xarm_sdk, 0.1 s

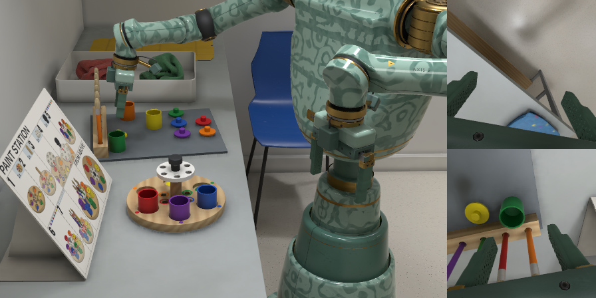R 490 -423 144, 17 -6 -98, 37 93 1, 66. L 409 370 272, 1 0 -100, 0 100 0, 110. Base. Camera 1136 1109 843, -49 -75 -45, -84 54 1
right.set_servo_cartesian([490.3, -423.2, 144.3, 179.7, 10.2, 158.2])
right.set_gripper_position(512)
left.set_servo_cartesian([409.2, 369.6, 272.3, -179.8, 0.6, 180.0])
left.set_gripper_position(850)
base.move(0.0, 0.0, 0.0)

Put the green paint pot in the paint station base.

right.set_servo_cartesian([485.9, -442.9, 110.8, 179.6, 10.6, 158.2])
left.set_servo_cartesian([409.6, 369.8, 271.9, -179.8, 0.5, 180.0])
base.move(0.1, -0.1, 0.0)
